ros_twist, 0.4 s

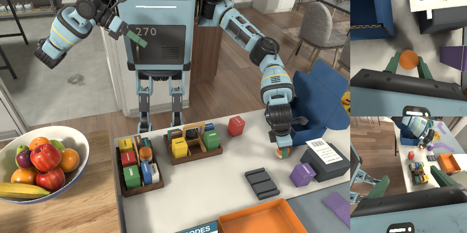R 351 -43 394, 8 81 -58, 91 18 38, 110. L 564 521 33, 3 35 -94, 100 -8 1, 45. Base. Camera 1174 62 786, -73 2 -68, 1 100 1

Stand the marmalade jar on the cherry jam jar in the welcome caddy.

right_twist: {linear: {x: 0.000, y: 0.000, z: 0.000}, angular: {x: 0.00, y: 0.00, z: 0.00}}
right_gripper: {position: 0.110}
left_twist: {linear: {x: -0.007, y: -0.009, z: 0.170}, angular: {x: 0.00, y: 0.00, z: -0.14}}
left_gripper: {position: 0.035}
cmd_vel: {linear: {x: 0.000, y: 0.000}, angular: {z: 0.000}}
